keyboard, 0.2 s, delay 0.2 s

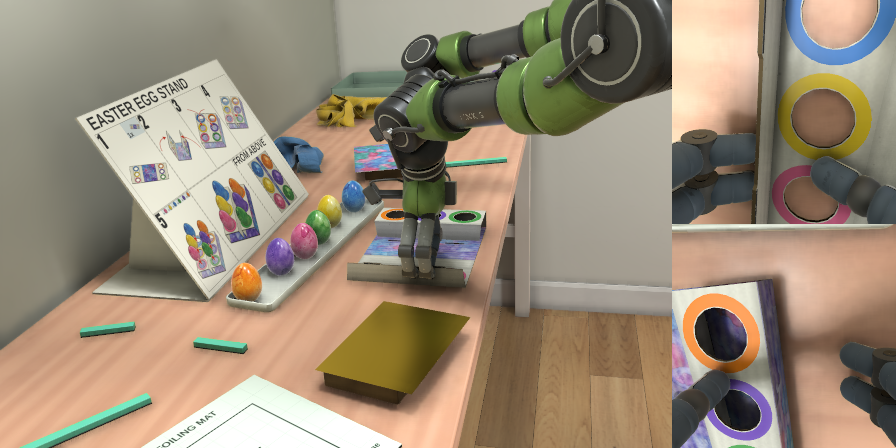R 98 426 1126, -7 98 -19, 33 20 92, 68, tips 0 -43 146, 12 42 147, -12 42 147. L 81 453 911, -8 97 -22, 32 23 92, 27, tips 0 23 130, 12 -20 130, -12 -20 130. Base. Camera 462, -3 37 93, 100 9 0

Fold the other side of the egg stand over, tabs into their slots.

R> x15 thumb 0 -2 -1 L> d3 f1 w7 i5 l2 x1 thumb 0 -1 -1
